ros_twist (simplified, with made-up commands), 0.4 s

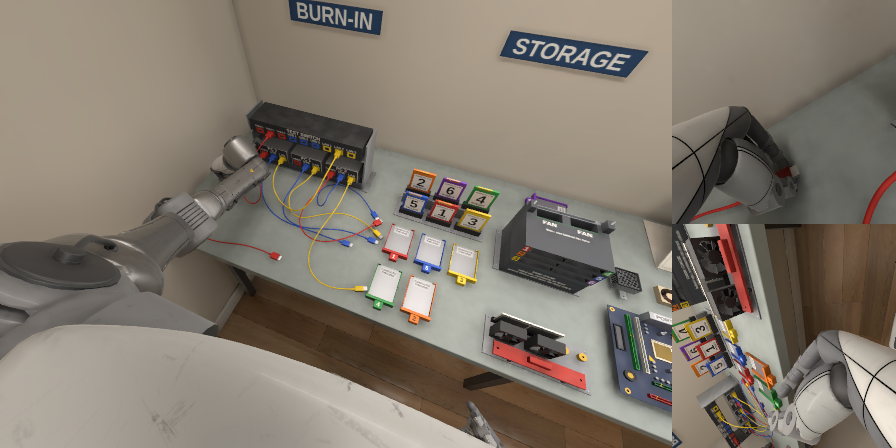R 230 -223 89, 62 71 31, 49 -4 -87, 9, tips 16 33 135, 16 68 135, 7 47 80, -11 44 71. L 645 643 13, 11 3 -99, 1 -100 -3, 1, tips 17 -43 132, 16 -73 137, 7 -48 68, -11 -46 60. Base. Head 22 55. Camera 119 28 755, 53 21 -82, 38 -93 0

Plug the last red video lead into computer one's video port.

right_twist: {linear: {x: 0.001, y: 0.000, z: 0.000}, angular: {x: 0.00, y: 0.00, z: 0.00}}
right_gripper: {position: 0.009}
right_thumb: {thumb_x: 0.000, thumb_y: 0.000, thumb_z: 0.000}
right_index: {index_x: 0.000, index_y: 0.000, index_z: 0.000}
right_middle: {middle_x: 0.000, middle_y: 0.000, middle_z: 0.000}
right_ring: {ring_x: 0.000, ring_y: 0.000, ring_z: 0.000}
left_twist: {linear: {x: -0.014, y: 0.015, z: 0.022}, angular: {x: -0.02, y: 0.04, z: -0.11}}
left_gripper: {position: 0.003}
left_thumb: {thumb_x: -0.004, thumb_y: 0.026, thumb_z: 0.006}
left_index: {index_x: -0.005, index_y: -0.040, index_z: 0.006}
left_middle: {middle_x: 0.000, middle_y: 0.000, middle_z: 0.000}
left_ring: {ring_x: 0.000, ring_y: 0.000, ring_z: 0.000}
cmd_vel: {linear: {x: 0.000, y: 0.000}, angular: {z: 0.000}}
head: {pan: 0.00, tilt: 0.00}
